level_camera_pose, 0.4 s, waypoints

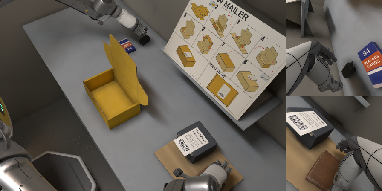R 215 924 283, 0 100 0, 72 0 69, 104, tips 7 -22 127, 25 124 127, 6 125 127, -12 126 123. L -47 890 1062, 40 81 43, -74 1 67, 58, tips 13 -14 134, 25 -89 135, 7 -88 135, -11 -89 132. Base. Camera 1772, -1 81 58, 100 2 0
R554731321500600500572500569104t500500500i500500500m500500500r500500500 L488722516540581543426501567058t500500500i500500500m500500500r500500500 B500500500

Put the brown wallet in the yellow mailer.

R554739321500600500572500569104t500499499i500500501m500501500 L488723516540581543426501567058m500499500
